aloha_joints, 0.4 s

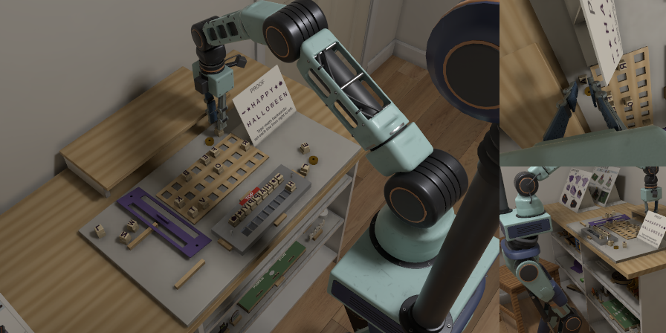R joints 6 58 -7 68 7 55 81, 649 -105 75, 0 0 -100, -100 9 0, 26. Torso joints 393. Base. Camera -126 626 1095, 44 -49 -76, -76 -65 -2
[0.100, 1.012, -0.124, 1.183, 0.130, 0.952, 1.419, 0.19, 0.393, 0.000, 0.000, 0.000]

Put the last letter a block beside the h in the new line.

[0.098, 1.014, -0.132, 1.181, 0.138, 0.954, 1.447, 0.19, 0.393, 0.000, 0.000, 0.000]
